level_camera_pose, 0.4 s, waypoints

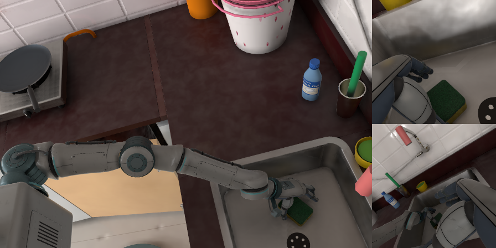R -128 800 112, 6 32 95, 100 5 -8, 93, tips 15 -10 122, 21 103 119, 4 105 123, -13 105 119, -28 102 98. L 129 1105 364, 17 95 -27, -89 3 -45, 93, tips 15 10 122, 21 -104 119, 4 -105 123, -13 -106 120, -28 -101 99. Camera 1807, -18 82 54, 98 21 0
R468700278506532595600505492093t500500500i500500500m500500500r500500500l500500500 L532776341517595473411503455093t500500500i500500500m500500500r500500500l500500500

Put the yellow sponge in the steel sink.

L532744341
